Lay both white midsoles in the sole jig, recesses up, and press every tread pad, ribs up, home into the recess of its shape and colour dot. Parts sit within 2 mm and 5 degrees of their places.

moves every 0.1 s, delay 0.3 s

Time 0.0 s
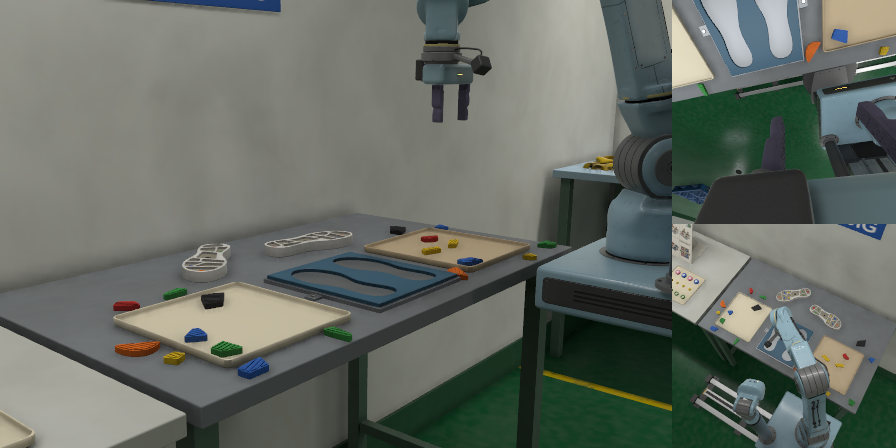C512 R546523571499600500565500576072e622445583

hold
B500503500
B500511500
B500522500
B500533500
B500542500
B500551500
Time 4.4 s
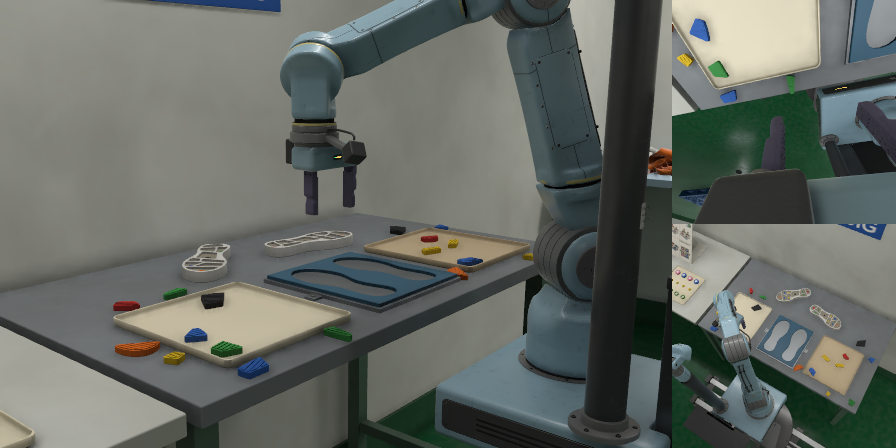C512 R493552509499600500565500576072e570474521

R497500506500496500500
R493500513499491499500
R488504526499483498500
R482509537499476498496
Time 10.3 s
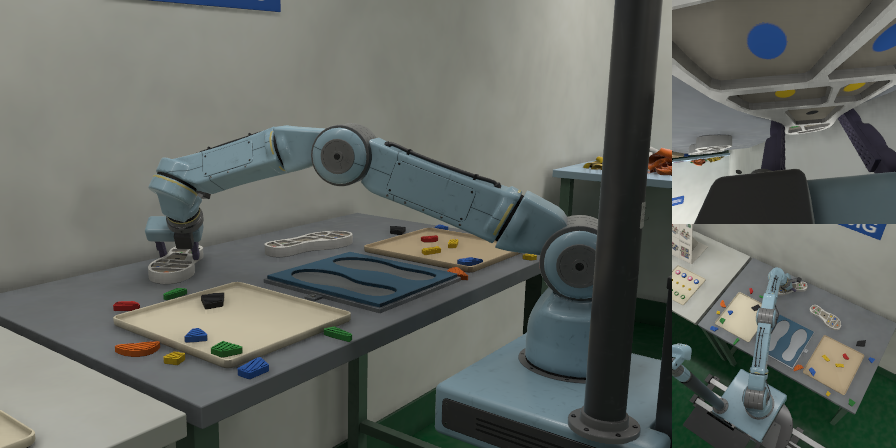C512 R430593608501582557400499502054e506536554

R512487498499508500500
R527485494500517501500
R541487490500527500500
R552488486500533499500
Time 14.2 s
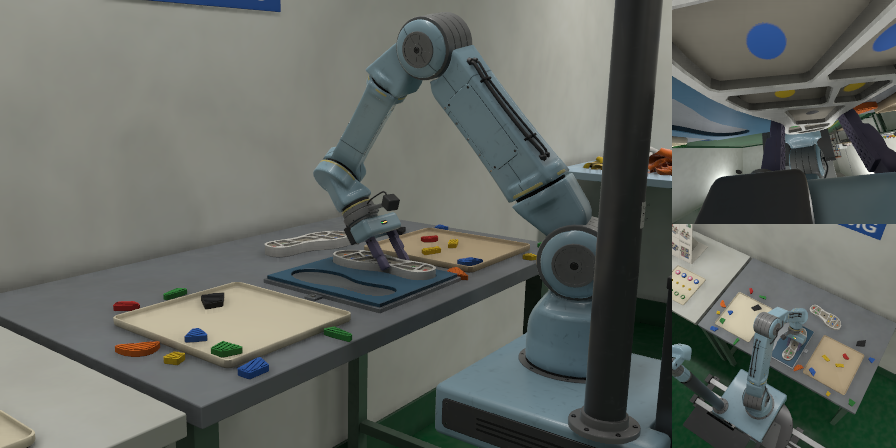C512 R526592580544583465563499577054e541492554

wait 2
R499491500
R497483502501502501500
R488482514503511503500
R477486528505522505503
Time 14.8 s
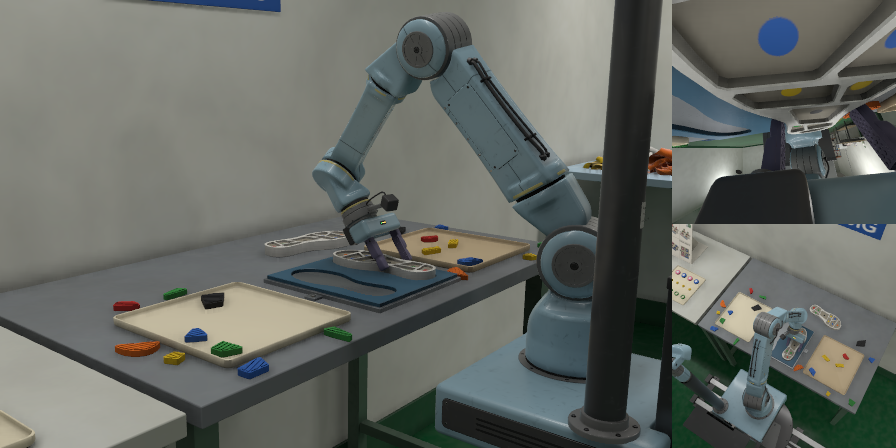C512 R525592579544583465563499577066e541492554

R469490539508530507500
R465494544510534507500
R463497547511536506500e487514512
R463498548512536504500
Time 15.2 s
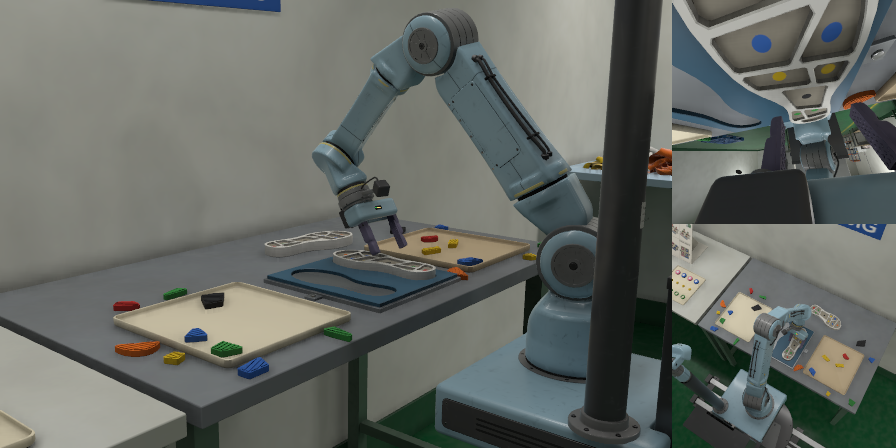C512 R520585585534586462575499566068e543490555

R464498548513536502500
R465499549513537501500
R465500549513536500500
R465500549512536498500
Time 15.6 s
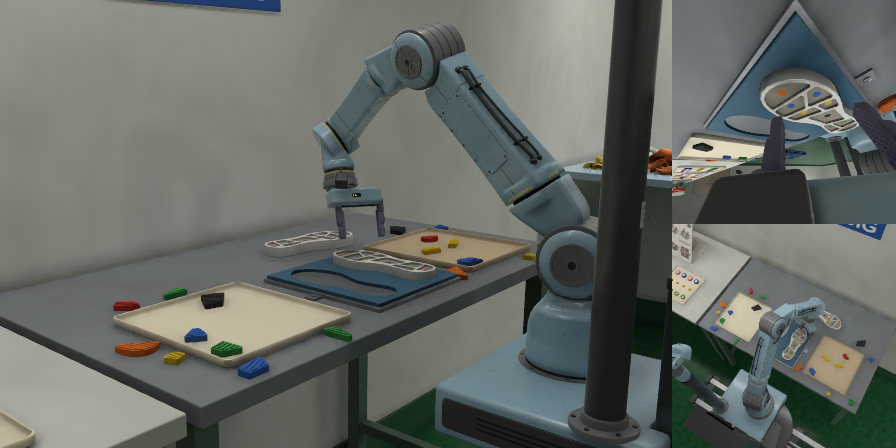C512 R505582605507594466598499519069e538496561

R466501548512536496500
R468503547511534495500
R473504541509530495500
R479506533507524495500
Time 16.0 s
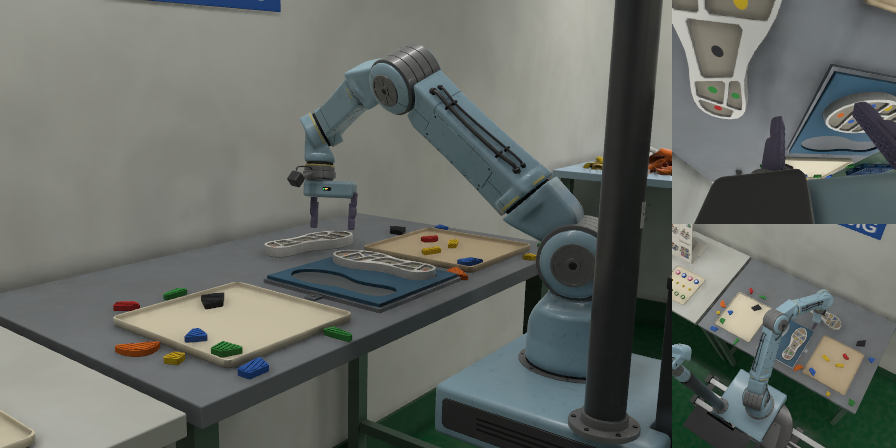C512 R490582627495599484594500465069e529507565

R486508520505515497500
R493511510502508499500
R498507503501503500500
hold
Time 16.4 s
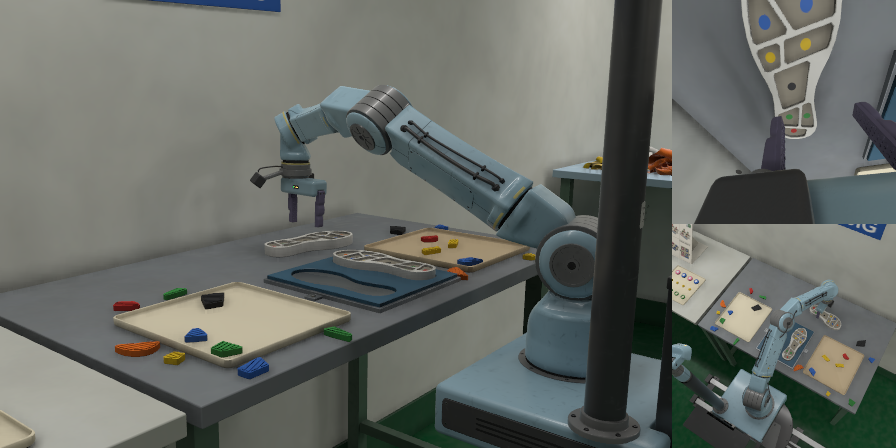C512 R479583644499600499570500428069e520525574

hold
R500500500
hold
hold
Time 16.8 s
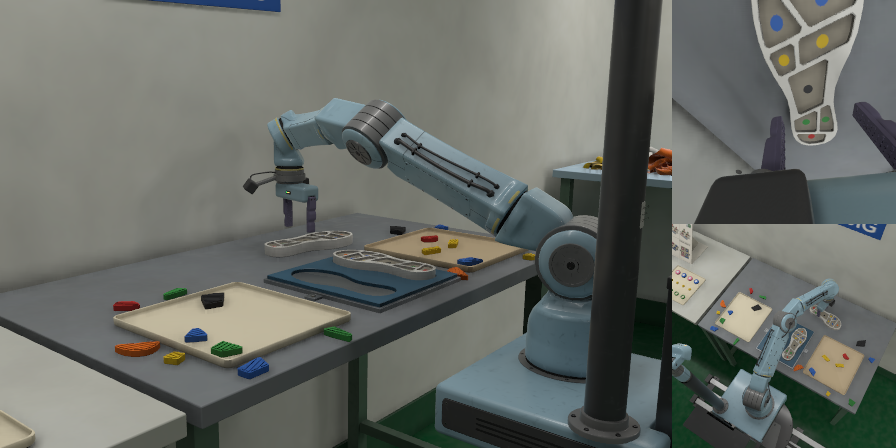C512 R477586647500600501564501423069e519529576

R500512501
R501522502500501500500
R501523501
R502515499500500500477
R503508498
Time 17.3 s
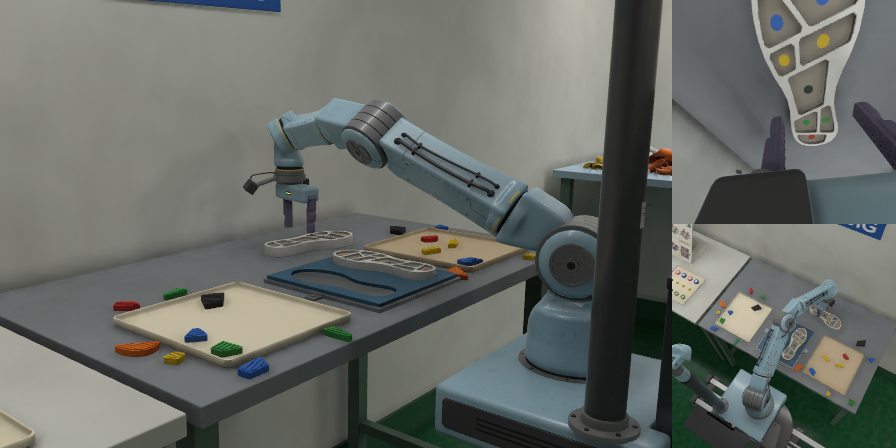C512 R477589647500600501564501423069e518531576

R503503497
hold
R501500499
hold
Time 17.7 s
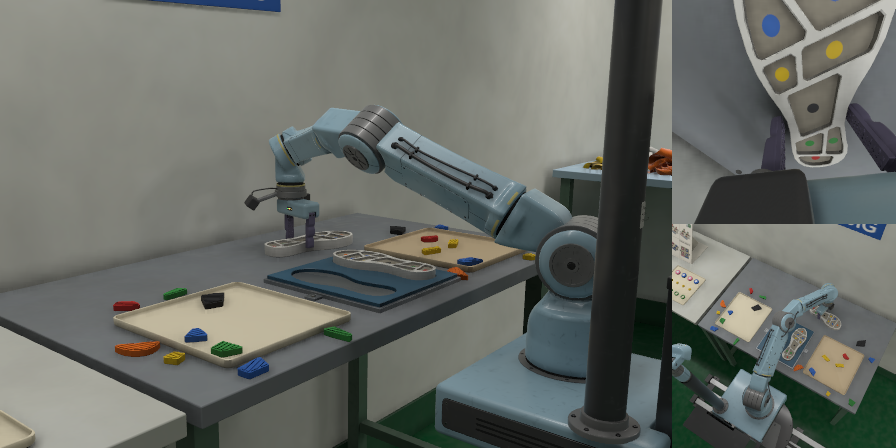C512 R478595647500600501564501423056e518531575

hold
R501492496500498500500
R503485489500494500500
R508482473500485500500e502471473
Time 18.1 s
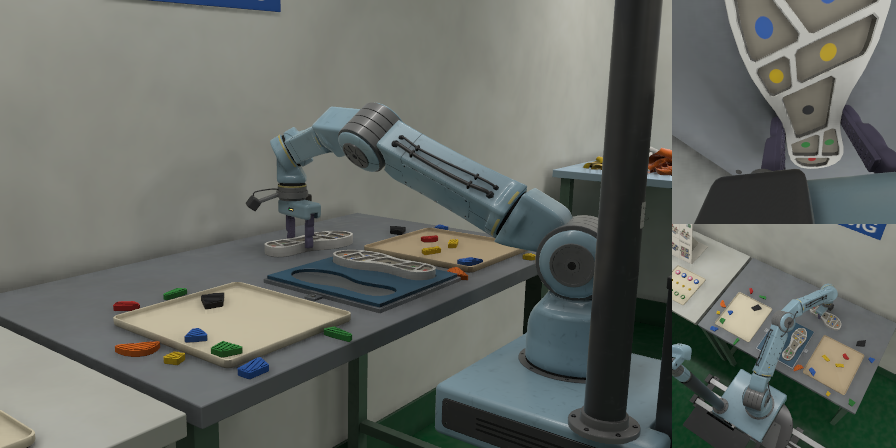C512 R478595646500600501564501423054e517530575

R512484458500477499500
R515485446500471499500
R518488441500467499500
R519491438500465499500
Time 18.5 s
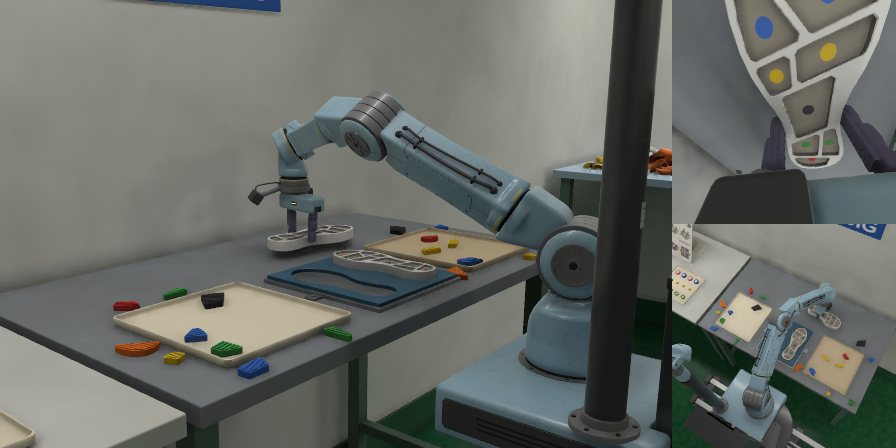C512 R480590640500600501572501431054e518523569

R519493437499465499500
R518495437499465499500
R518496437500465500500
R519497437500465500500
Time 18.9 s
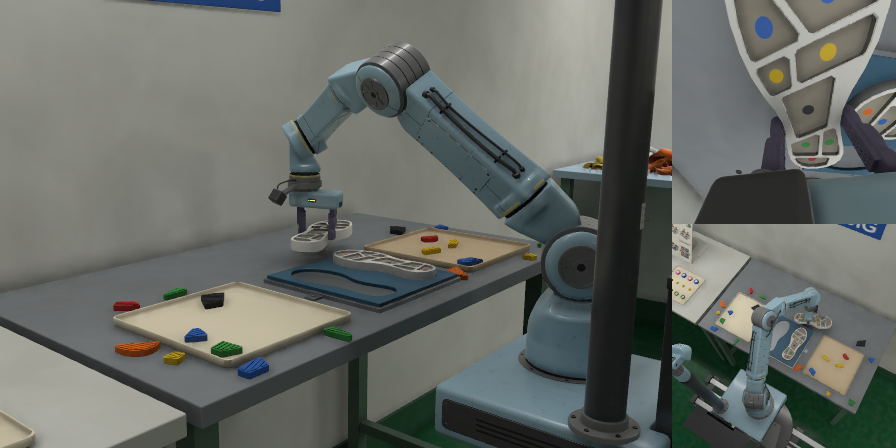C512 R487585616499600502596501472054e526503550

R519498438500465499500
R518500438500466499500
R517501442500468499500
R515503449500472500500
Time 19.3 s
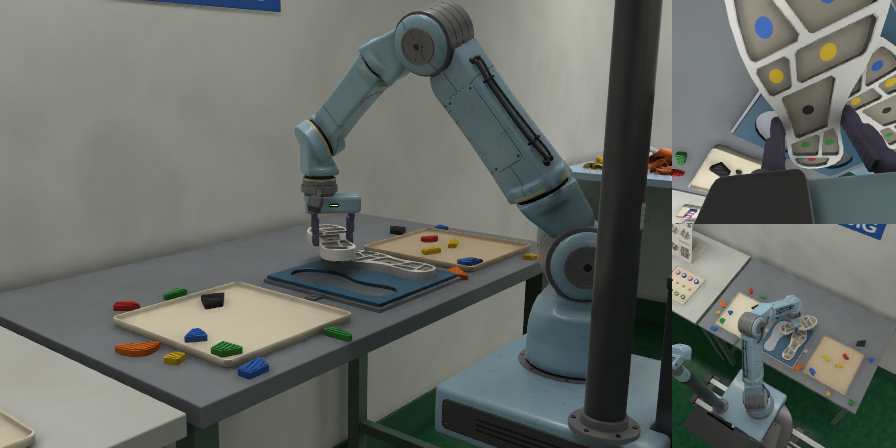C512 R495583589499600501597501524054e541488537

R512506459500477500500
R508509474500485500500
R504509488500493500500
R501506496
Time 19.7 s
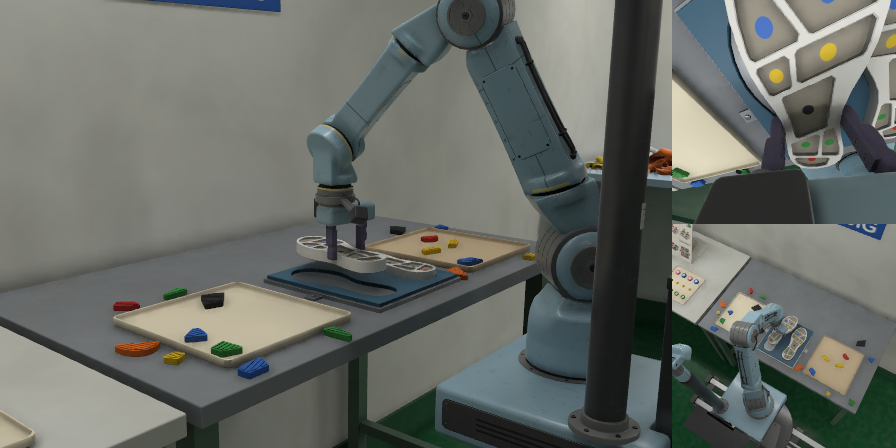C512 R502584561499600501572500569054e556479528

R500503499
R500501500
hold
hold
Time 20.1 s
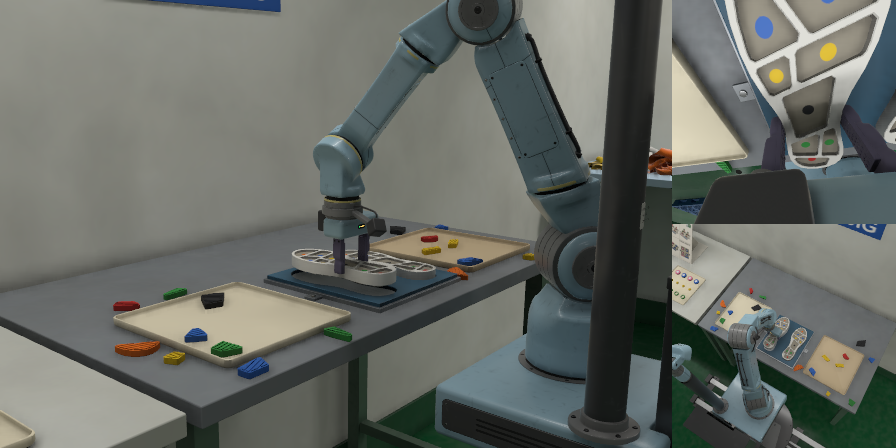C512 R504587556499600501565500576054e555479527

R500505500
R500510500500499500500
R500510500
R500507500
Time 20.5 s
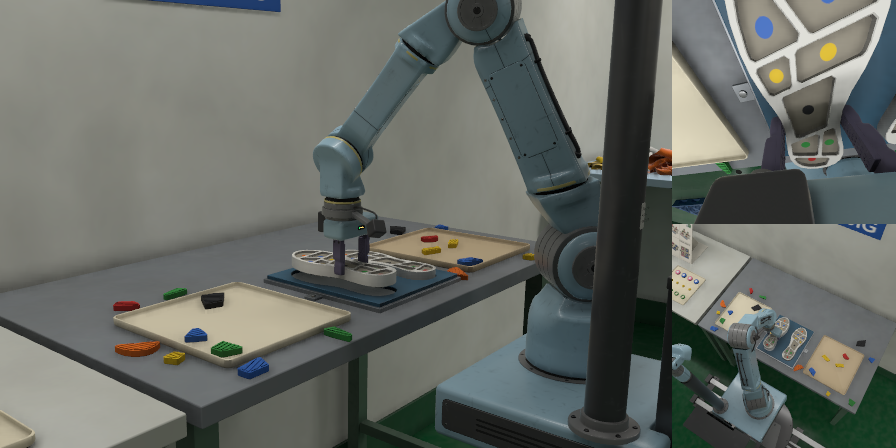C512 R504588556499600501565500576054e555479527

R500506500
R500505500
R500503500
hold
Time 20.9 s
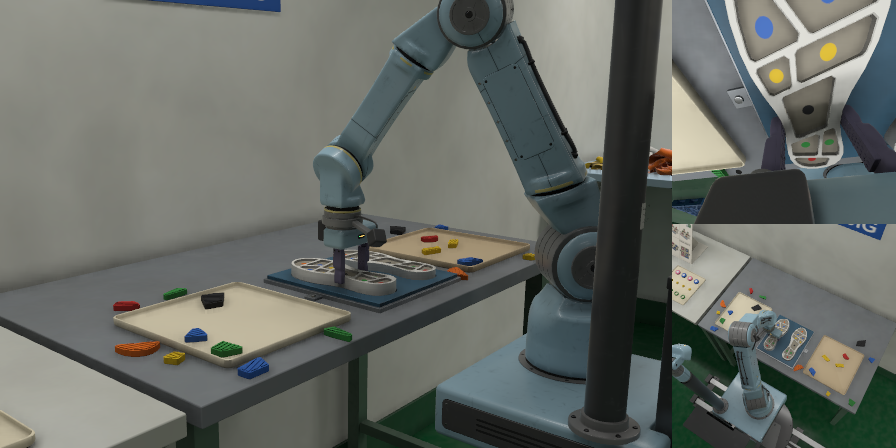C512 R504592556499600501564500577054e552480528

hold
R499500499500500500514
R498500498500500500512
R498500498
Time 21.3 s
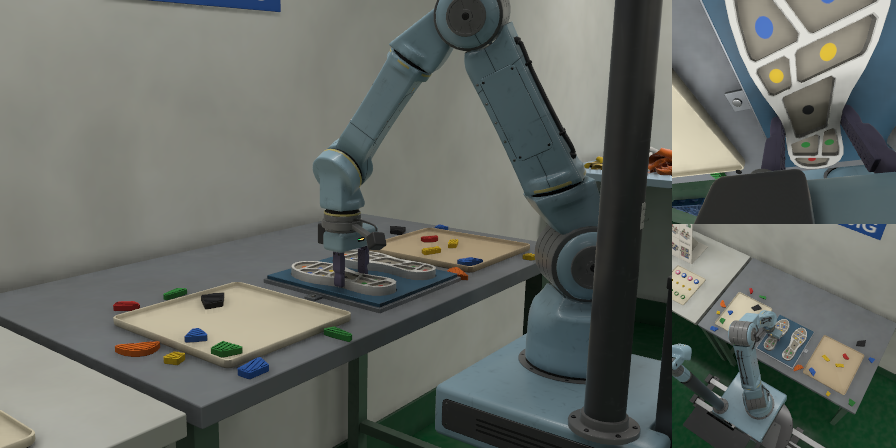C512 R504593556499600501564500577054e551481528

hold
hold
hold
hold
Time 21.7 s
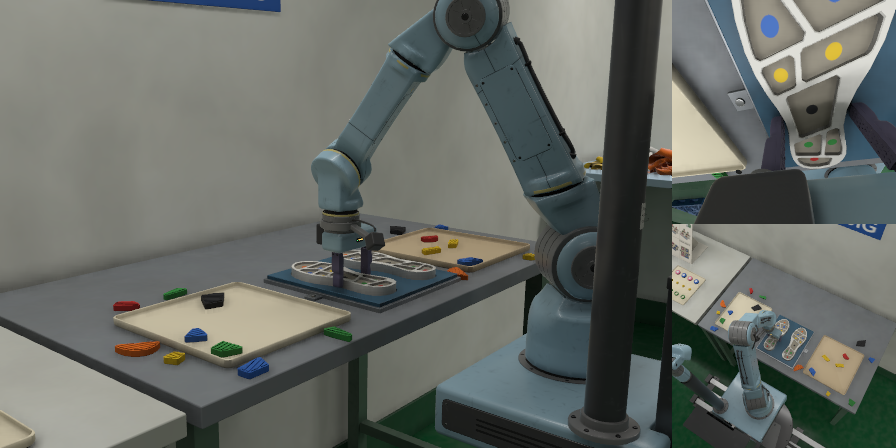C512 R503593556499600501564500577066e551481528

hold
R500491500
R499483498500499500500
R491481487500492500500
R482484474500483500463e504498488
R474489462500476500500
R469494455500471500500
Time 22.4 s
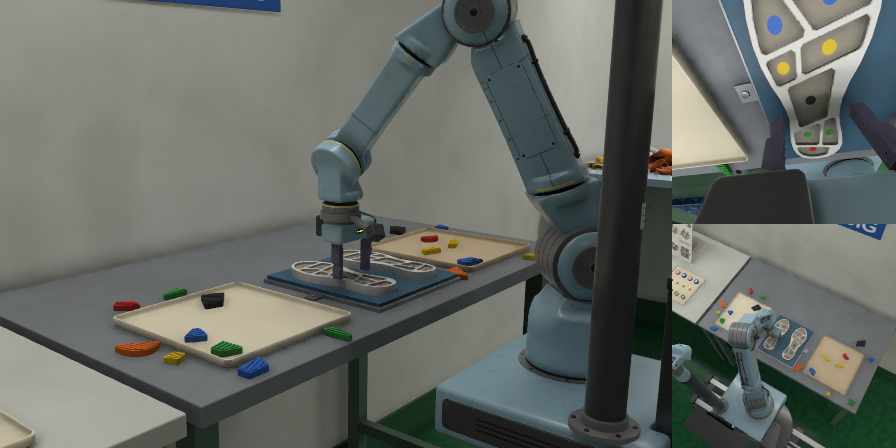C512 R503588555499600501563500578066e554480527

R467498452500469500500
R467499451500469500500
R467500452500470500500
R467501452500469500500
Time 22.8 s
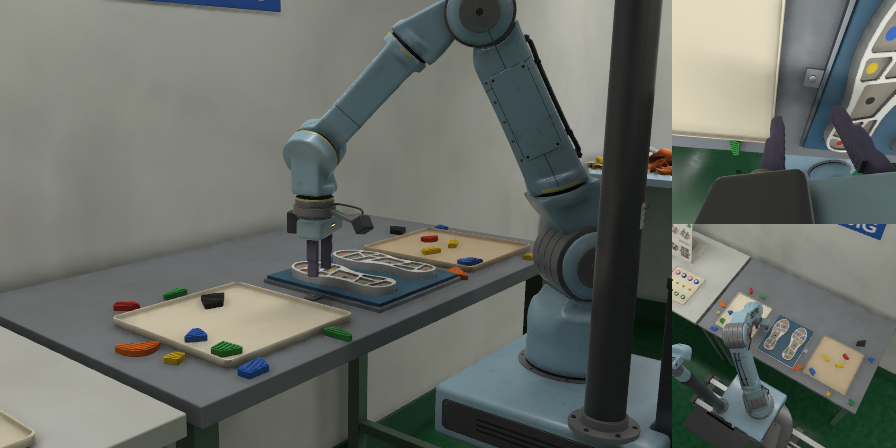C512 R491584538499600501529500596040e553480522

R468501452500469500500
R467501452500470500500
R467502452499470500500
R467503453499470501500e475521483
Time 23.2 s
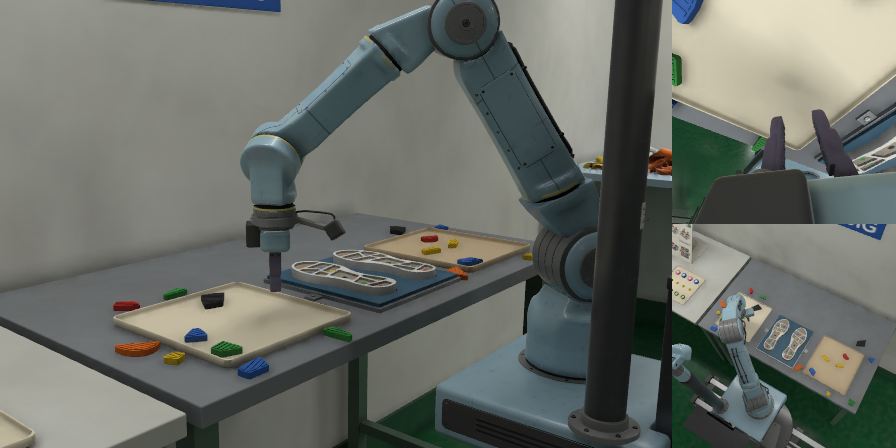C512 R475584514499600501477499597029e542487515

R468504454500470501500
R470505455500471500500
R473507461500475500500
R478508468500480500500
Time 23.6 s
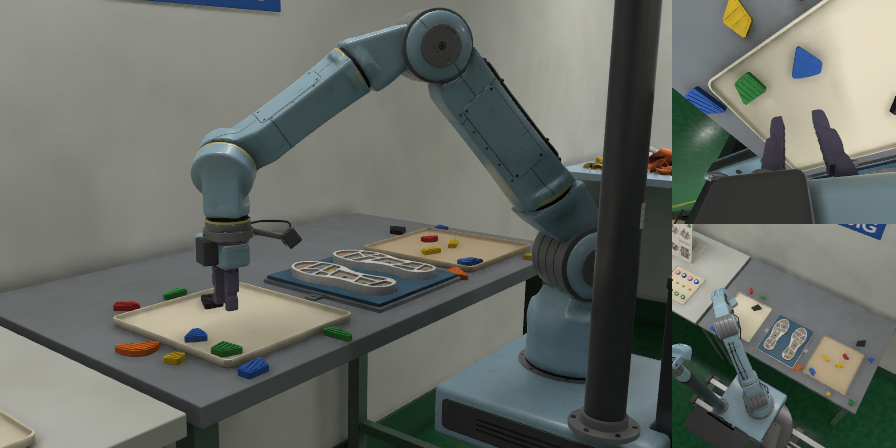C512 R462585496499600500441499581029e534493510

R487509480500488501500
R493510492500494501500
R498506498
R499503500
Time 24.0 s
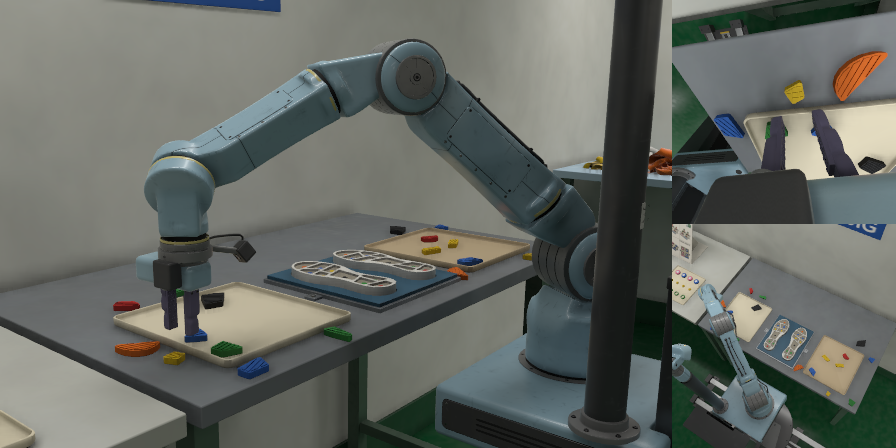C512 R451588480499600501417499555029e524504503

hold
hold
hold
hold
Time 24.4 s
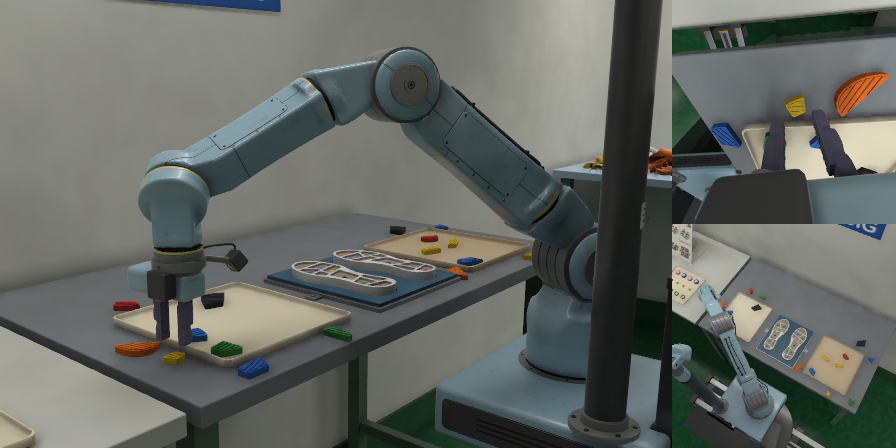C512 R450590479499600501415499553029e522507502

hold
R500508500
R500515501
R500515501
R499508501500500500485
R498504501
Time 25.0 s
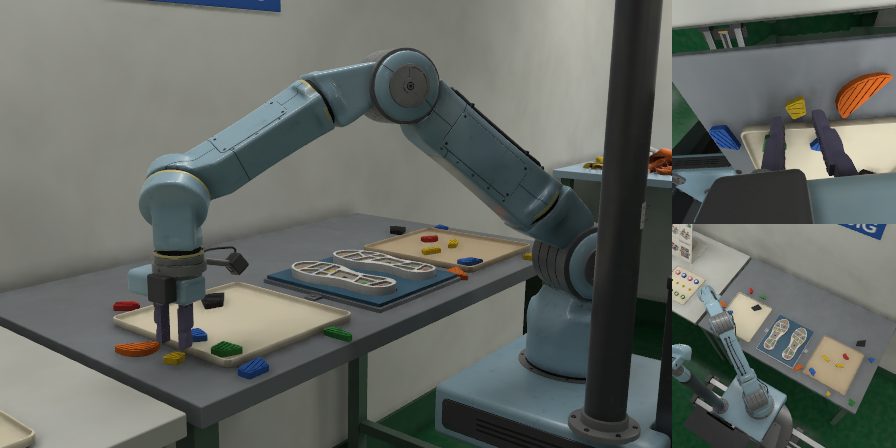C512 R450593479499600500415499553029e521508502

hold
hold
hold
hold
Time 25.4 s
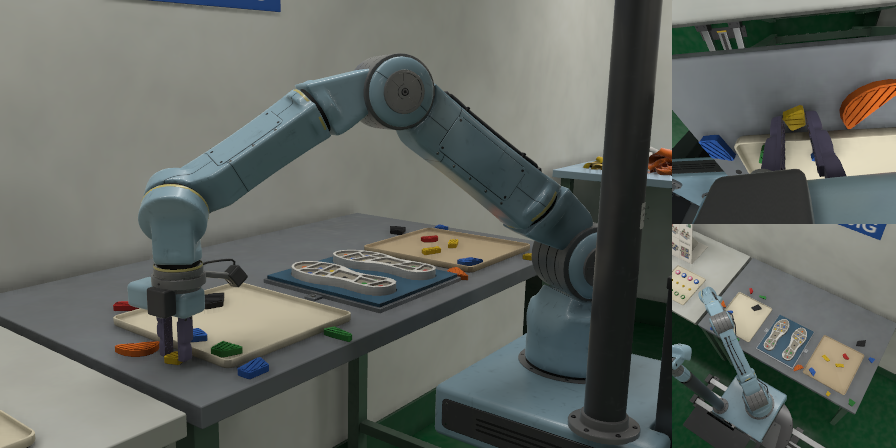C512 R450596480499600500415499553021e520509502

hold
R499491500500500500490
R501482502500502500500
R508478514500509500500
R515481529500517500500
R521485542499524500500
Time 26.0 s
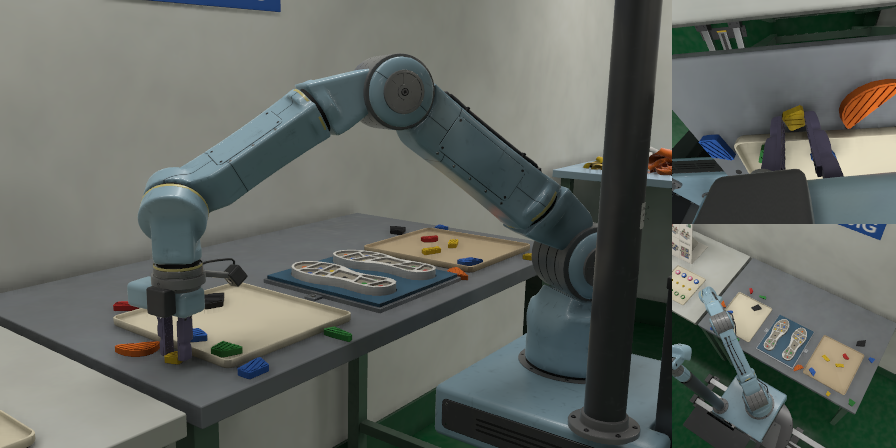C512 R449594480499600501415499553021e520509502

R525490549500529499500
R527493552500531499500
R527494552500532499500
R527495553501532500500e521482512
